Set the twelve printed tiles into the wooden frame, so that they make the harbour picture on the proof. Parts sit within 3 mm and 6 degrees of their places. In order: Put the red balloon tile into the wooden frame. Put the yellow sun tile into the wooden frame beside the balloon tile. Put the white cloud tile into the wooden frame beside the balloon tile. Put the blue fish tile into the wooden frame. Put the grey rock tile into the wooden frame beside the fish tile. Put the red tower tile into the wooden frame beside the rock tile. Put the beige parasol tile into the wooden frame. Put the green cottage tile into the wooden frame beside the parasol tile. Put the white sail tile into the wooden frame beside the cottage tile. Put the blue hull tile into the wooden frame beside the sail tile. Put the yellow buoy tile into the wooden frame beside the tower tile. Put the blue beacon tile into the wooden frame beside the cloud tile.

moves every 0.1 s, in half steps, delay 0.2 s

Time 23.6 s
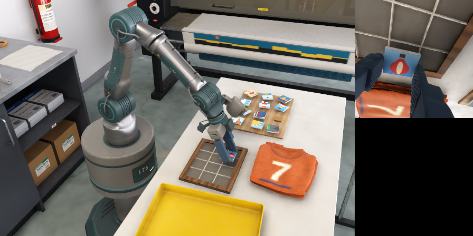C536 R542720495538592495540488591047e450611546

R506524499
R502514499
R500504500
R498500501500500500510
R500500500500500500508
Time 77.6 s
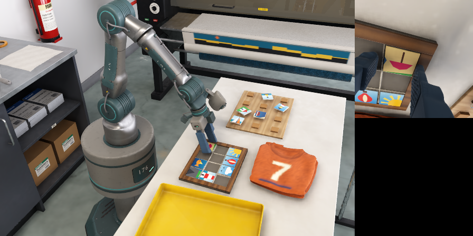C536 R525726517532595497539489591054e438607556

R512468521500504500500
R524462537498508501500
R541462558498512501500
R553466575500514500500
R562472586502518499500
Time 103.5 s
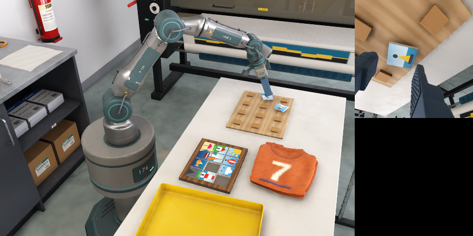C536 R595718605537592511499489599055e483627579

R508532503
R505526502
R502516499
R501508497500500500489
hold
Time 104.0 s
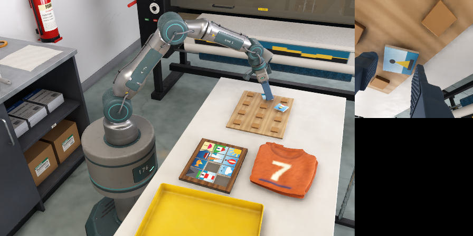C536 R597723606537592511499489599055e486629579

hold
hold
R497496499
R496488497
R494476492499498498496
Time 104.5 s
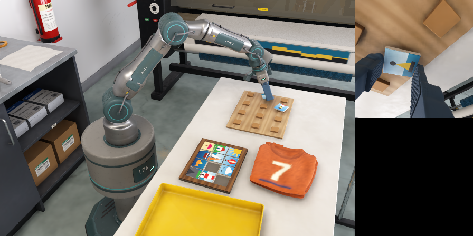C536 R598725606537592511499489599046e487630579

R482462475497492499500
R468456455494486501500
R453456427489478501500
R440462409487472500500
R431470395485470501500
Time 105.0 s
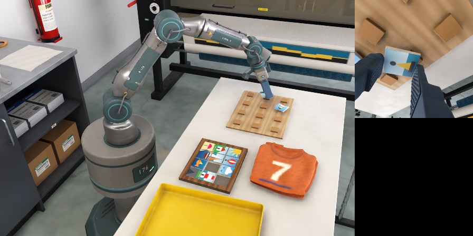C536 R595719601537592511494491599046e483626577

R427476391483468501500
R427484386480468500500
R426486385480470500500
R424490385480470500500
R424492385481470502500
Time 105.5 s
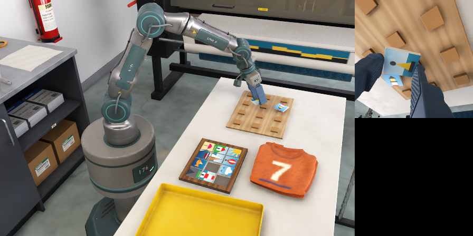C536 R578713576535593508468504595046e467616567

R424496385479472503500
R426500385480474505500
R425502387484474508500
R425502387486474509500
R424504385490474511500
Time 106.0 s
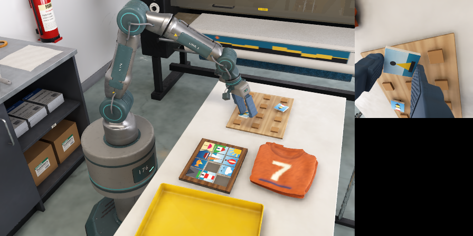C536 R558712544533594502443518580046e453610560

R424506385493474512500
R423508388501474515500
R423510393505476515500
R424512394512474516500
R426514395517474516500
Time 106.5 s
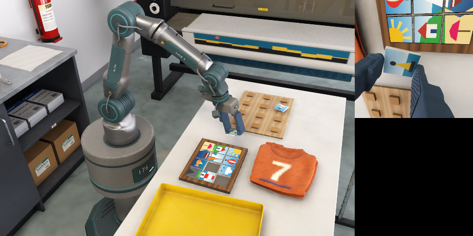C536 R539713517523597505425515564046e447609553

R429516401525474515500
R434518412528476513500
R444520429528480509500
R458520449525486506500
R473518471517490503500
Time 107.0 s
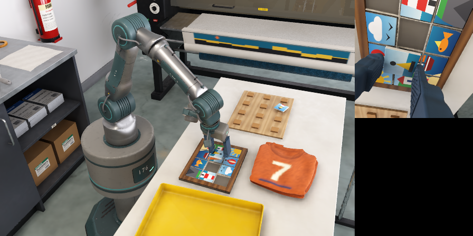C536 R521718493509596528412495546046e453614537

R484516485510494502500
R494508496
hold
hold
hold
